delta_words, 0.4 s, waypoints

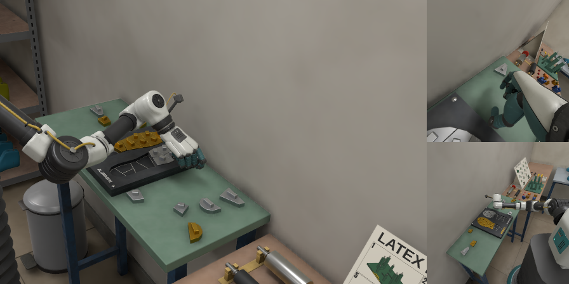R -22 777 1186, 14 98 13, 81 -4 -59, 30, tips 16 16 107, 16 78 108, 6 44 74, -10 40 66, -21 39 59. Base. Camera 829, 3 50 86, 100 -7 0

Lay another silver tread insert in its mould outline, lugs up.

R right 124 down 8 near 80 tipaway 11 cw 10 tipright 11 close 1t500500500i500501500m500500501r500500500l500500500 B500500500
